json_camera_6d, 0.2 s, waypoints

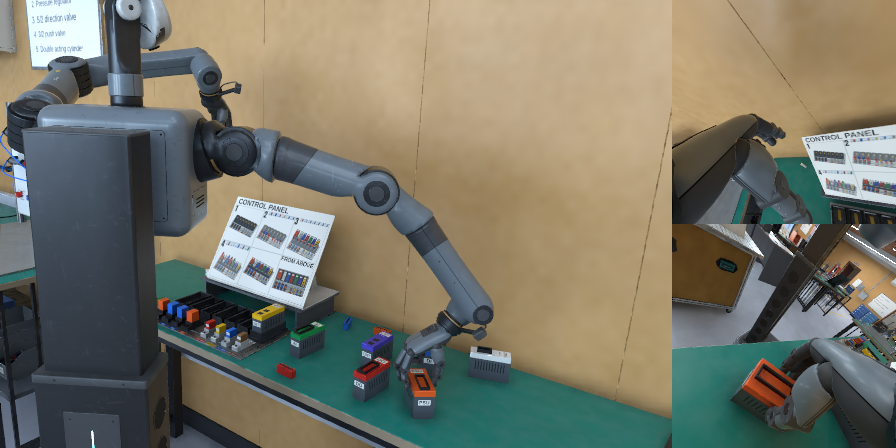R 193 361 1196, -6 97 23, -100 -4 -8, 46, tips 17 14 124, 26 76 125, 6 76 125, -13 40 67. L -350 -262 1595, -5 97 24, -4 24 -97, 96, tips 17 13 122, 29 -106 123, 6 -107 125, -18 -107 121. Base. Camera 694, 4 -97 -24
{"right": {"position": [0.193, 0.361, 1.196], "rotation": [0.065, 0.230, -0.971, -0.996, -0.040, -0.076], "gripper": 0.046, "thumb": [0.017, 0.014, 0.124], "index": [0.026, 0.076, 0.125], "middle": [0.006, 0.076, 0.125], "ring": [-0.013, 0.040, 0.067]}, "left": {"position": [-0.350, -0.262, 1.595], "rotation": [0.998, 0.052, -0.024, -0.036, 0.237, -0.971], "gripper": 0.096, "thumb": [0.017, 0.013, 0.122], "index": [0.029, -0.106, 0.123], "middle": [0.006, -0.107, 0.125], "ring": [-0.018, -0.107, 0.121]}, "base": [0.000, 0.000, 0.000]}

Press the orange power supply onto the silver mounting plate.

{"right": {"position": [0.193, 0.361, 1.196], "rotation": [0.064, 0.230, -0.971, -0.996, -0.038, -0.075], "gripper": 0.029, "thumb": [0.018, 0.035, 0.120], "index": [0.026, 0.066, 0.123], "middle": [0.006, 0.066, 0.122], "ring": [-0.013, 0.040, 0.064]}, "left": {"position": [-0.350, -0.262, 1.595], "rotation": [0.998, 0.052, -0.024, -0.036, 0.237, -0.971], "gripper": 0.096, "thumb": [0.017, 0.013, 0.122], "index": [0.029, -0.106, 0.123], "middle": [0.006, -0.107, 0.125], "ring": [-0.018, -0.107, 0.121]}, "base": [0.000, 0.000, 0.000]}
